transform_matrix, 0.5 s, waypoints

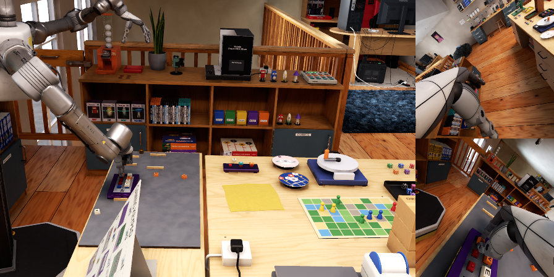R 405 -448 53, 2 5 -100, 34 94 5, 3, tips 16 37 134, 17 63 135, 7 48 68, -11 47 60. L 618 213 439, 0 0 -100, -100 0 0, 104, tips 9 10 133, 25 -112 135, 6 -113 135, -11 -113 131. Base. Camera 143 -1939 804, 35 86 -37, 93 -37 4
right matrix: -0.939 0.343 0.021 0.405 0.343 0.938 0.048 -0.448 -0.003 0.052 -0.999 0.053; gripper: 0.003; thumb: 0.016 0.037 0.134; index: 0.017 0.063 0.135; middle: 0.007 0.048 0.068; ring: -0.011 0.047 0.060
left matrix: 0.000 -1.000 -0.002 0.618 -1.000 0.000 0.001 0.213 -0.001 0.002 -1.000 0.439; gripper: 0.104; thumb: 0.009 0.010 0.133; index: 0.025 -0.112 0.135; middle: 0.006 -0.113 0.135; ring: -0.011 -0.113 0.131
base: 0.000 0.000 0.000

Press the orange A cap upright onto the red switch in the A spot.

right matrix: -0.939 0.343 0.021 0.404 0.343 0.938 0.048 -0.447 -0.003 0.052 -0.999 0.042; gripper: 0.000; thumb: 0.017 0.048 0.130; index: 0.019 0.052 0.132
left matrix: 0.000 -1.000 -0.002 0.618 -1.000 0.000 0.000 0.213 0.000 0.002 -1.000 0.439
